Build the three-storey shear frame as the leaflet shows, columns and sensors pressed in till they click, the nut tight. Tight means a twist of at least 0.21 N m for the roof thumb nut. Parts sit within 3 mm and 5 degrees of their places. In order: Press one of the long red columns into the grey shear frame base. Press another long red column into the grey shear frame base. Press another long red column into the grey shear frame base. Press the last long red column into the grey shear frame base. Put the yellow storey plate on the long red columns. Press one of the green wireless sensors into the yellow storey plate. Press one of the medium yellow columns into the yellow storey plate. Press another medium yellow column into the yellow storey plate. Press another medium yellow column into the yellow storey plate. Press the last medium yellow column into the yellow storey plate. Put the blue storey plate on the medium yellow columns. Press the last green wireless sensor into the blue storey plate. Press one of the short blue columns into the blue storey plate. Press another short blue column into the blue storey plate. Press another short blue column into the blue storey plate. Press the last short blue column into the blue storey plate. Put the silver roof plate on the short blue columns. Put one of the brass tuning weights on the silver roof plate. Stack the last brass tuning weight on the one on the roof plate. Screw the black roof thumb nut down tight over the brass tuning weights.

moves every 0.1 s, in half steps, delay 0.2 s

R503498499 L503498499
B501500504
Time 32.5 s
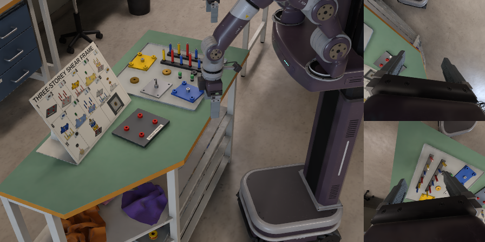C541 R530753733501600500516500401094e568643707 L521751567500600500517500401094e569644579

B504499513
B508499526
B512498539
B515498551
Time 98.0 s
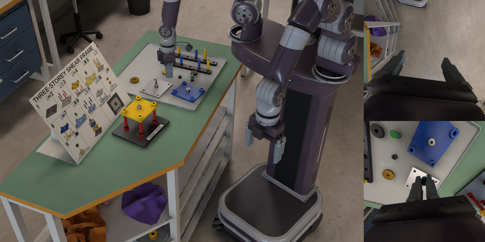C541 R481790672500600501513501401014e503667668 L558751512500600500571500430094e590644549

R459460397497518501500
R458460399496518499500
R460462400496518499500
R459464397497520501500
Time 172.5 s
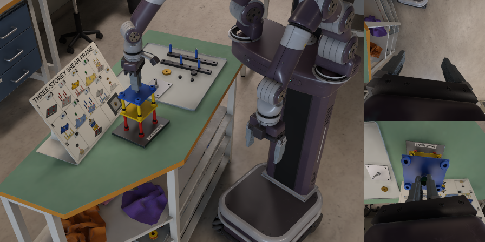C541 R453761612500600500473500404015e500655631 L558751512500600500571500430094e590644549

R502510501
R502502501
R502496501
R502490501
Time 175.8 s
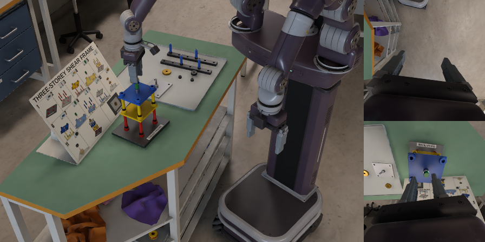C541 R454751615500600500473500404037e500645632 L558741512500600500571500430094e590634549

R535528596
R537532597
R538534599
R536534599
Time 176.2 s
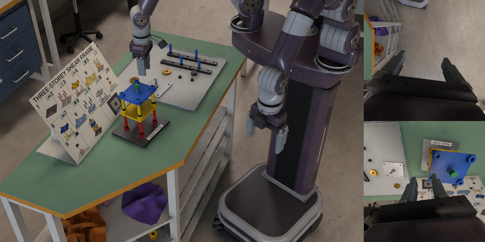C541 R461756633500600500473500404037e501642640 L558741512500600500571500430094e590634549

R536534599
R538534599
R538534599
R536534599
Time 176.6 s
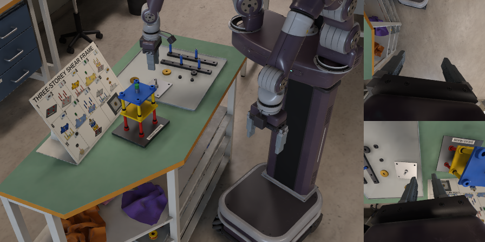C541 R469763653500600499473499404037e500643652 L558741512500600500571500430094e590634549

R538534599
R538534599
R538536599
R536534599
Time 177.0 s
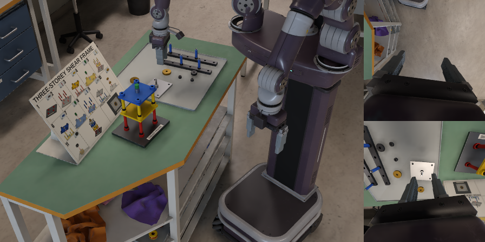C541 R477771673500600499473499404037e499647666 L558741512500600500571500430094e590634549

R538536599
R538534599
R537534601
R538532599
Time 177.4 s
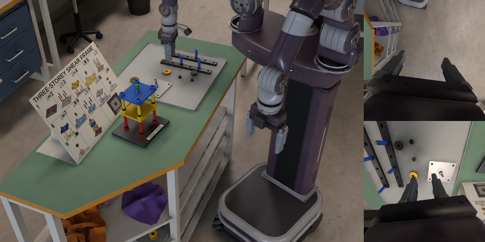C541 R484779694500600499473499404037e501653682 L558741512500600500571500430094e590634549

R535530590
R532528580
R524522562
R516514542
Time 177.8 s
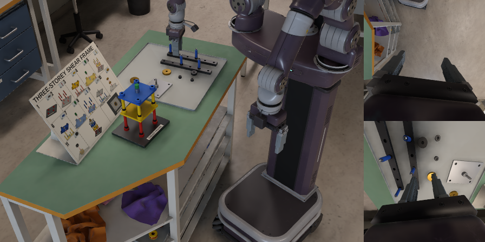C541 R492786713500600499473499404037e506661698 L558741512500600500571500430094e590634549

R509506521
R505500508502502501500
hold
hold
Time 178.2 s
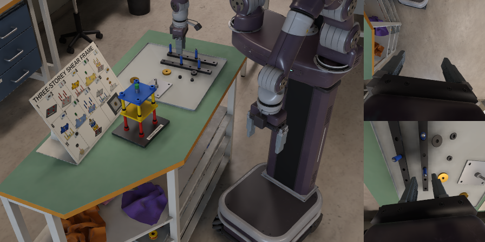C541 R495789721500600499473499404037e509665704 L558741512500600500571500430094e590634549

hold
R501520498
R503542499
R503552499
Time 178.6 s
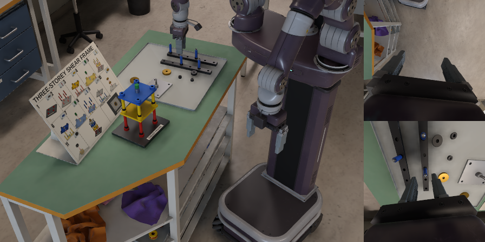C541 R495789721500600500472500404037e509665705 L558741512500600500571500430094e590634549

R503550499
R503536499
R503522499 L503500499
R503508499
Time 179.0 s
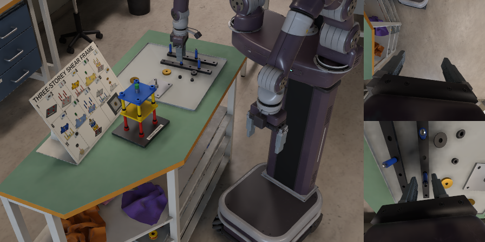C541 R495800721500600499472500404037e507674707 L558741512500600500571500430094e590634549

R503502499
hold
R502498501502500501462
hold
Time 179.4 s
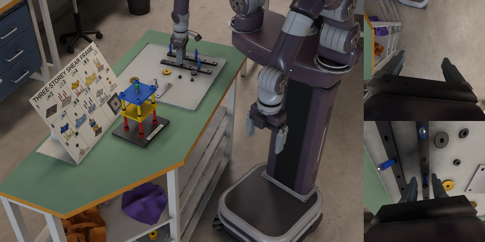C541 R495802720500600500472500404037e507677707 L558741512500600500571500430094e590634549

hold
R502498501500500500500
hold
hold
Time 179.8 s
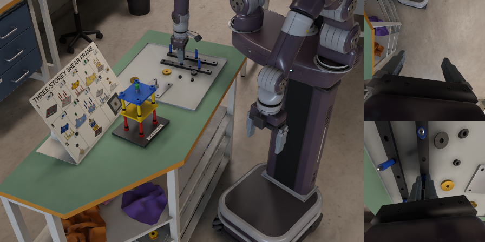C541 R495802720500600500472500404011e507677707 L558741512500600500571500430094e590634549

R501474498
R499452491
R489442460
R480446427
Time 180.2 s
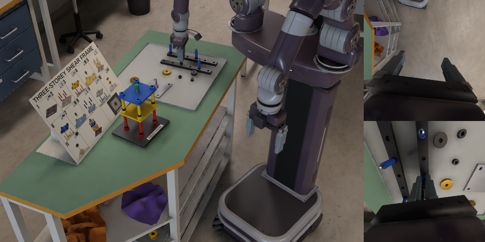C541 R494799720500600500472500404011e507676707 L558741512500600500571500430094e590634549

R474448409
R474450403
R472452402
R472450402
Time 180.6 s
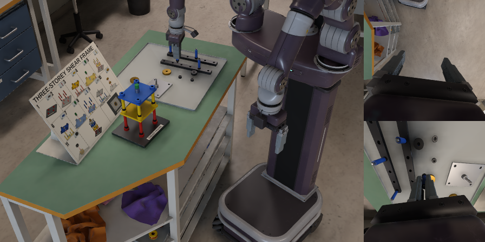C541 R490788705500600501472501404011e504664696 L558741512500600500571500430094e590634549

R474450403
R475450401
R475450401
R475450401
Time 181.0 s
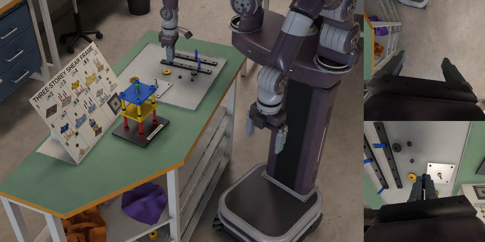C541 R483778686500600501472501404011e500654680 L558741512500600500571500430094e590634549

R474450403
R473450405
R474450403
R475450401
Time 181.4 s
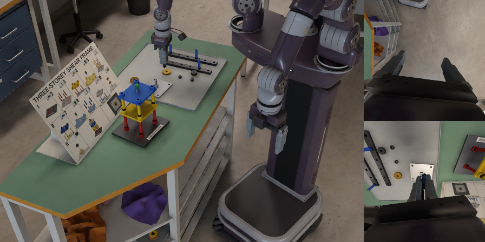C541 R477768666500600502473502404011e501646663 L558741512500600500571500430094e590634549

R474450403
R474448403
R474452403
R473454400
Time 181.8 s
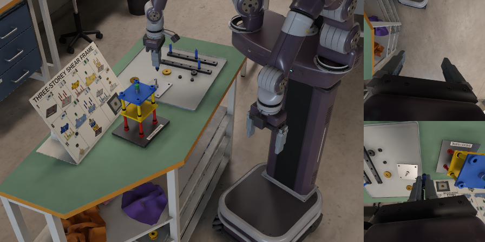C541 R471758646500600502472502404011e504640650 L558741512500600500571500430094e590634549

R473458400
R472464398
R472472398496500500500
R472480398
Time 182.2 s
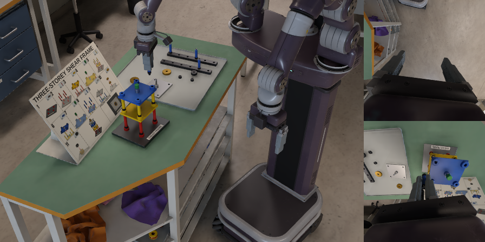C541 R464749625500600502472502404011e507637639 L558741512500600500571500430094e590634549

R474500407
R477518417
R483524441
R489520460
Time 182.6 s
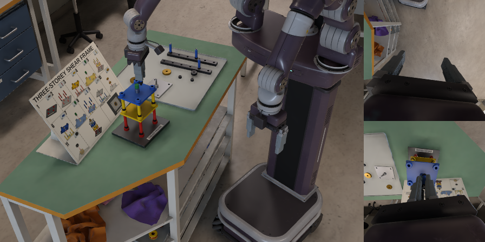C541 R458747605500600501472501404011e505642629 L558741512500600500571500430094e590634549

R496510482
hold
R502498501
hold
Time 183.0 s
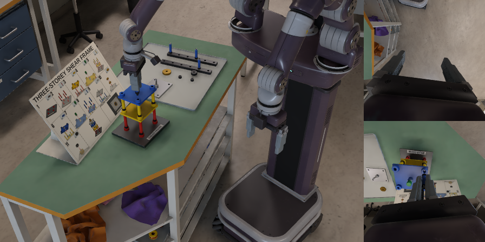C541 R455751598500600500472500404011e502648623 L558741512500600500571500430094e590634549

hold
R502498501
hold
hold
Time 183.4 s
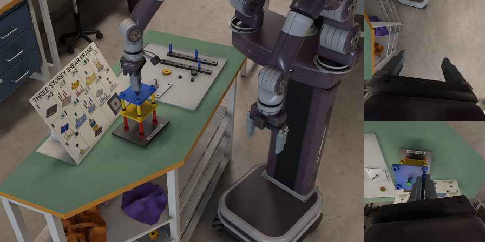C541 R455751598500600500472500404011e502648623 L558741512500600500571500430094e590634549

hold
R504510501
R504520501
R502522501
R502516501
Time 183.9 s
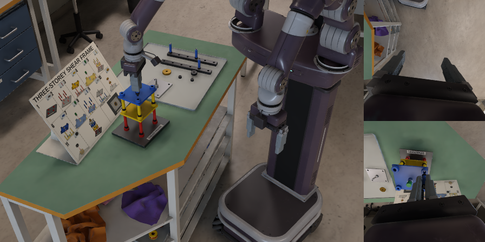C541 R455752598500600500472500404011e502648623 L558741512500600500571500430094e590634549

R502516501
R502514501
R502508501
hold
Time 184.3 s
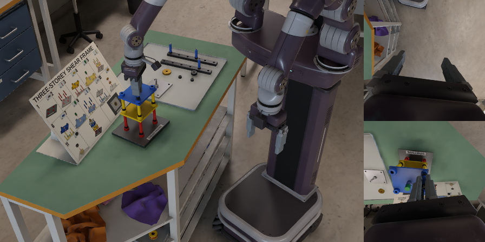C541 R455757598500600500472500404011e500651622 L558741512500600500571500430094e590634549

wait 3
R502504501
R502510501
R502516501
R502520501
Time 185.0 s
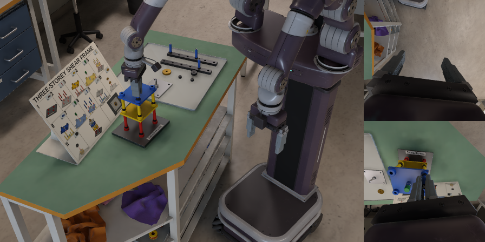C541 R455757597500600500472500404011e500652622 L558741512500600500571500430094e590634549

R502520501
hold
R503512503
R503504503
R502496501
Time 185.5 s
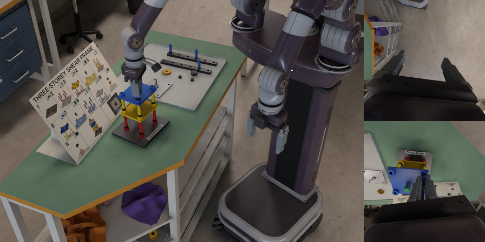C541 R455758597499600500472500404011e499653621 L559741512500600500571500430094e590634549

R504490501
hold
hold
hold
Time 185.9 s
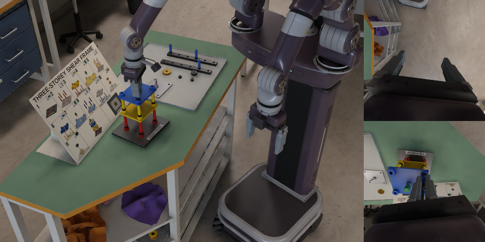C541 R455757597500600500472500404011e500652622 L558741512500600500571500430094e590634549

R502494501
hold
hold
hold
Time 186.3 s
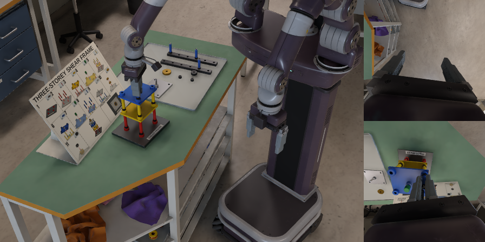C541 R455757597500600500472499404011e500651622 L558741512500600500571500430094e590634549

R501500503
R502504501502500501527
hold
hold
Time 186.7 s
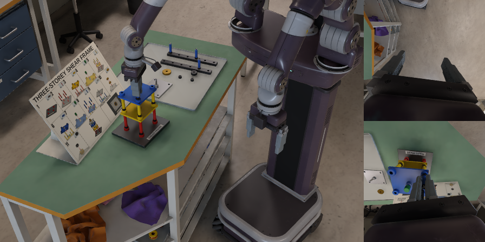C541 R455757598500600500472500404011e500651622 L558741512500600500571500430094e590634549

hold
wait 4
R503500503
hold
R501498503
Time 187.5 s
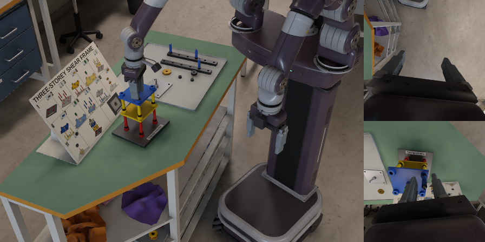C541 R455758597500600500472500404038e500652622 L558741512500600500571500430094e590634549

hold
hold
R502474501
R505450504
R514434524
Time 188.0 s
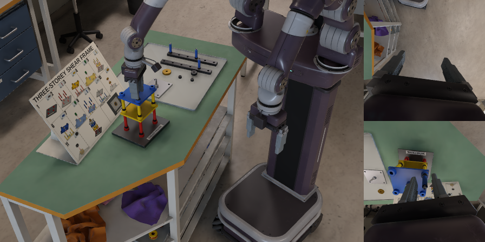C541 R455758598500600500472500404038e500652622 L558741512500600500571500430094e590634549

R527438548
R538468571
R546502589
R548524595501500498500
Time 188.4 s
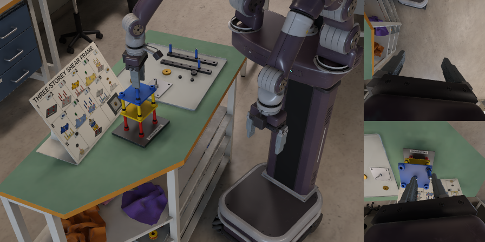C541 R458746602499600500472500404038e505643627 L558741512500600500571500430094e590634549

R548534595
R548538595
R548538595
R548538595
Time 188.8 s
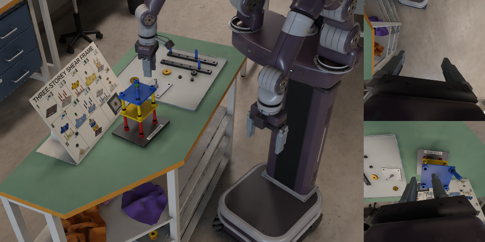C541 R468750621499600500472499404038e508637636 L558741512500600500571500430094e590634549

R548540595
R548538595
R548538595e483512551
R550540595
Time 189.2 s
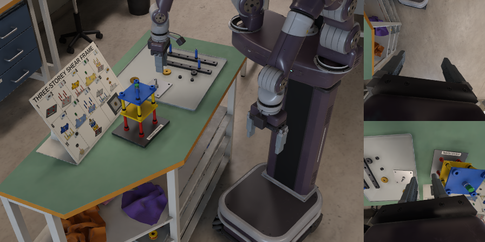C541 R478758640500600499473499404038e508638646 L558741512500600500571500430094e590634549

R550540595
R550540595
R550538595
R550538597
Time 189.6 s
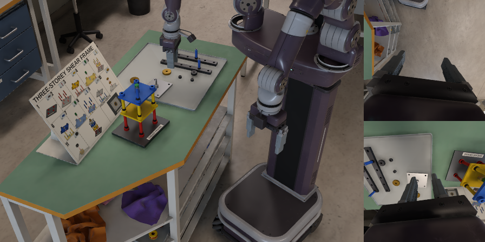C541 R488766660500600499473499404038e505641659 L558741512500600500571500430094e590633549

R550538595502500501500e522536579 Le500502500
R550538595e537540578 Le499502502
R550536595
R548534596
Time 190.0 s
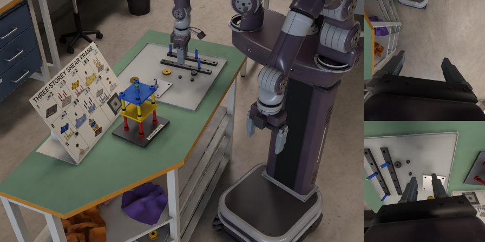C541 R498775679500600500473500404038e506648675 L558741512500600500571500430094e590633549

R545534598503500499500
R543532591
R539526580
R528518562
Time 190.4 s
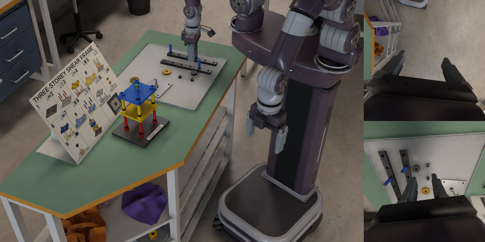C541 R509783698500600499473499404038e513656693 L558741512500600500571500430094e590634549

R518512545
R510506525
hold
hold
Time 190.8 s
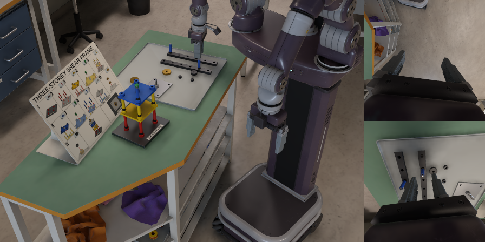C541 R515788710500600500473500404038e520662703 L558741512500600500571500430094e590634549

hold
hold
hold
hold
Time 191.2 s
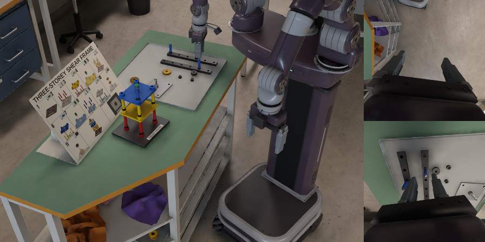C541 R515789711500600500473500404038e521662703 L558741512500600500571500430094e590634549

hold
hold
R501498496
hold
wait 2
